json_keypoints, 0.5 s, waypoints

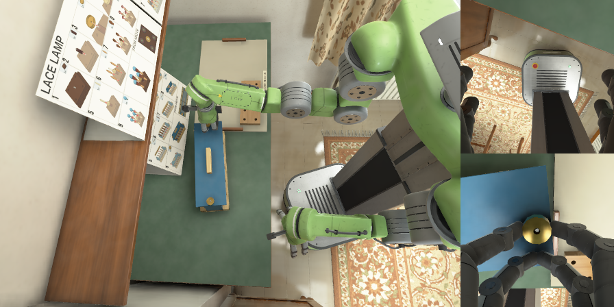R 532 -361 154, 0 1 -100, -31 -95 -1, 21, tips 18 -18 146, 18 19 146, -18 5 147, -18 -5 146. L 374 120 178, 1 0 -100, 0 -100 0, 126, tips 18 74 147, 18 -74 147, -18 -74 147, -18 74 147. Base. Camera 514 168 1213, -2 -34 -94, -96 27 -8
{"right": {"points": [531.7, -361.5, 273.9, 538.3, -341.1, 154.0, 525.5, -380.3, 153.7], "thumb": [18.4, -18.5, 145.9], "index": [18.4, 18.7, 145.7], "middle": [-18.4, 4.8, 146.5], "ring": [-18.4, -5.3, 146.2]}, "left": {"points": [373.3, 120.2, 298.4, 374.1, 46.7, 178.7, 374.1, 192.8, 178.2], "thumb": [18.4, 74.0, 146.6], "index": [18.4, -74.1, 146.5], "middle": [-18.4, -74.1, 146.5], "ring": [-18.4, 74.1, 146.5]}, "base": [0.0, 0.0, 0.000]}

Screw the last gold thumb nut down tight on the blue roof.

{"right": {"points": [544.8, -349.5, 274.6, 558.3, -346.2, 154.6, 532.1, -351.6, 154.5], "thumb": [18.4, -3.9, 140.3], "index": [18.4, -2.4, 136.7], "middle": [-18.4, -19.1, 132.6], "ring": [-18.4, 18.5, 133.3]}, "left": {"points": [373.9, 119.5, 298.5, 373.7, 46.3, 178.5, 373.7, 192.4, 178.4]}, "base": [0.0, 0.4, 0.000]}
